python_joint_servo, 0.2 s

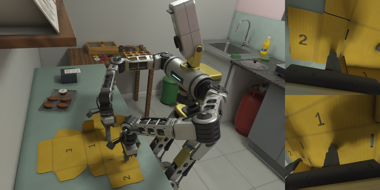R joints 86 17 -101 81 96 -58 64, 484 23 15, 3 35 -94, -5 -93 -35, 0. L joints 100 45 -116 100 99 -64 48, 448 189 28, 0 -13 -99, -6 -99 13, 0. Torso joints 347. Base. Camera 703 813 742, -39 -78 -49, -91 41 7
right.servo_j([1.496, 0.305, -1.767, 1.412, 1.683, -1.012, 1.116])
right.gripper.move(0.000)
left.servo_j([1.739, 0.790, -2.021, 1.750, 1.727, -1.125, 0.829])
left.gripper.move(0.000)
torso.move(0.347)
base.move(0.000, 0.000, 0.000)

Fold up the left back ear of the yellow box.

right.servo_j([1.471, 0.291, -1.782, 1.386, 1.674, -1.001, 1.106])
left.servo_j([1.722, 0.725, -1.986, 1.559, 1.778, -1.190, 0.705])
torso.move(0.346)
